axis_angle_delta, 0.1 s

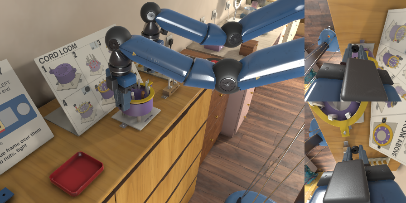R 685 -50 1173, 0 0 -100, 97 -25 0, 24. L 713 214 1171, 0 0 -100, 85 -53 0, 22. Camera 464 869 1676, 18 -80 -58, -97 -23 2

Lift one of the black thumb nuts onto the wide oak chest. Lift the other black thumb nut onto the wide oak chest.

right position: 0.1 -1.1 -1.6; rotation: 0.00 0.00 -1.00 19.5; gripper: 1.4
left position: -0.4 1.0 -1.9; rotation: 0.00 0.00 -1.00 18.5; gripper: 1.4
